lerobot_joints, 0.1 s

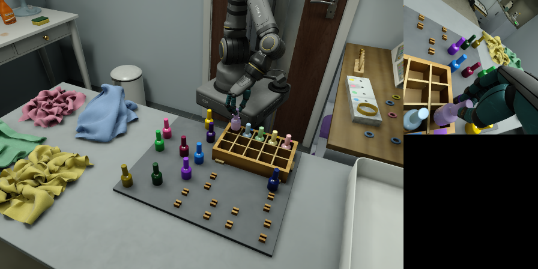R joints -52 -11 6 136 -43 58 107, 297 190 920, 0 0 -100, 91 -41 1, 7, tips 12 30 104, 20 48 106, 5 50 105. Torso joints 472. Base. Camera 948 589 1439, -59 -50 -64, -65 76 1
{"j1.pos": -52.1, "j2.pos": -10.8, "j3.pos": 6.1, "j4.pos": 135.6, "j5.pos": -43.4, "j6.pos": 58.3, "j7.pos": 107.2, "grip.pos": 9, "thumb_x.pos": 11.8, "thumb_y.pos": 29.7, "thumb_z.pos": 103.9, "index_x.pos": 20.0, "index_y.pos": 48.3, "index_z.pos": 105.6, "middle_x.pos": 4.6, "middle_y.pos": 50.4, "middle_z.pos": 105.2, "t1.pos": 472.4, "forward.pos": 0.0, "left.pos": 0.0, "turn_left.pos": 0.0}

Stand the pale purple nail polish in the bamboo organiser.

{"j1.pos": -51.9, "j2.pos": -7.2, "j3.pos": 7.5, "j4.pos": 137.2, "j5.pos": -47.0, "j6.pos": 56.4, "j7.pos": 112.9, "grip.pos": 0, "thumb_x.pos": 12.7, "thumb_y.pos": 42.4, "thumb_z.pos": 99.3, "index_x.pos": 18.4, "index_y.pos": 41.0, "index_z.pos": 103.0, "middle_x.pos": 4.6, "middle_y.pos": 44.4, "middle_z.pos": 102.7, "t1.pos": 472.4, "forward.pos": 0.0, "left.pos": 0.0, "turn_left.pos": 0.0}
